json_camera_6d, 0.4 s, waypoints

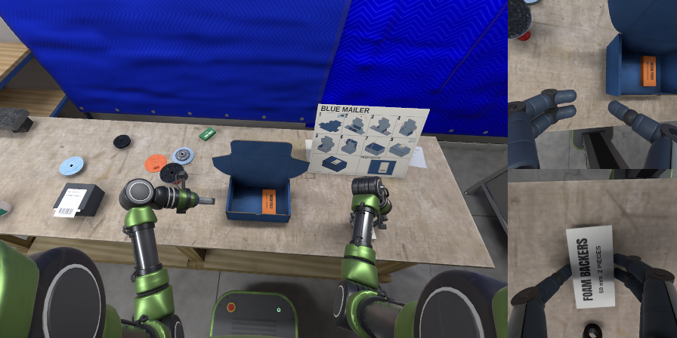R 424 211 897, 0 67 74, -100 0 -1, 55, tips 0 -36 145, 12 37 147, -12 36 147. L -184 112 804, 22 20 95, 97 0 -23, 40, tips 0 29 130, 12 -28 131, -12 -28 131. Base. Head 3 57. Camera 1792, 0 -54 -84
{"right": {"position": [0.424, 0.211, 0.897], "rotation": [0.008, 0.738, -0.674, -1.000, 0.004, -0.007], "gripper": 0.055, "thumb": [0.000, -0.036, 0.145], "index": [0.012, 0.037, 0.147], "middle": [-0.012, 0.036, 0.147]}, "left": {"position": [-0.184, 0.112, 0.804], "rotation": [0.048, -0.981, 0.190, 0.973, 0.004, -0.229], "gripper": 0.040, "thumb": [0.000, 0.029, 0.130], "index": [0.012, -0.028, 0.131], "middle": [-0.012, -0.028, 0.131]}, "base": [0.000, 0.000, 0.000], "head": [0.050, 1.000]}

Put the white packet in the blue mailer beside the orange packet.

{"right": {"position": [0.424, 0.211, 0.897], "rotation": [0.008, 0.739, -0.674, -1.000, 0.004, -0.007], "gripper": 0.038, "thumb": [0.000, -0.026, 0.144], "index": [0.012, 0.031, 0.146], "middle": [-0.012, 0.029, 0.146]}, "left": {"position": [-0.185, 0.112, 0.804], "rotation": [0.048, -0.981, 0.190, 0.973, 0.004, -0.229], "gripper": 0.040, "thumb": [0.000, 0.029, 0.130], "index": [0.012, -0.029, 0.131], "middle": [-0.012, -0.028, 0.131]}, "base": [0.000, 0.000, 0.000], "head": [0.050, 1.000]}
